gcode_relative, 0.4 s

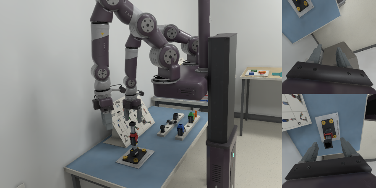R 329 78 243, 0 -1 -100, -100 0 0, 74. L 236 414 372, 0 -1 -100, -78 62 -1, 48. Base. Camera -364 1106 762, 50 -82 -29, -86 -50 -8

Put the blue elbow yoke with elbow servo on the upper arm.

T1 G91 G1 X-36.5 Y-75.5 Z-2.5 A0.0 B0.3 C0.0 S73.7
